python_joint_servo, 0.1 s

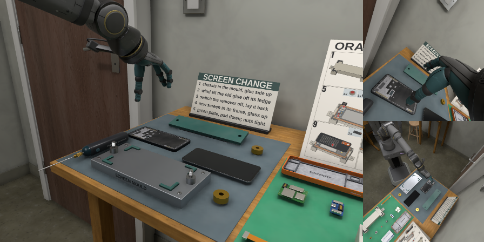R joints -15 45 2 65 13 22 -12, 677 215 137, 16 14 -98, 93 32 20, 81, tips 13 -10 103, 18 89 104, 3 90 105. Torso joints 514. Base. Camera 410 -355 286, 50 80 -34, 85 -52 2
arm.servo_j([-0.258, 0.792, 0.037, 1.128, 0.229, 0.386, -0.212])
arm.gripper.move(0.081)
arm.move_thumb(0.013, -0.010, 0.103)
arm.move_index(0.018, 0.089, 0.104)
arm.move_middle(0.003, 0.090, 0.105)
torso.move(0.514)
base.move(0.000, 0.000, 0.000)

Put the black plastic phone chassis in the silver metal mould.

arm.servo_j([-0.257, 0.886, 0.025, 1.041, 0.177, 0.440, -0.273])
